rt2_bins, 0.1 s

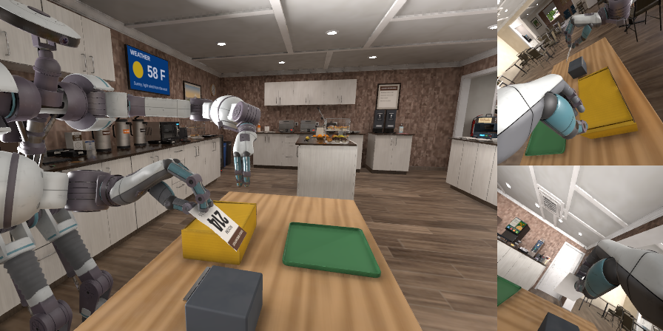R 796 -252 209, 85 2 -53, 53 1 85, 0, tips 22 51 152, 29 67 154, 5 68 154. L 768 111 172, 0 0 -100, -31 95 0, 20, tips 21 -38 153, 30 -78 154, 6 -78 154. Base. Camera 1016 -677 379, -27 95 -19, 96 27 0

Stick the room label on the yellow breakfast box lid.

0 122 146 127 128 128 128 255 128 128 128 128 128 128 128 128 128 128 128 128 128 128 128 212 128 128 128 128 128 128 128 128 128 128 128 128
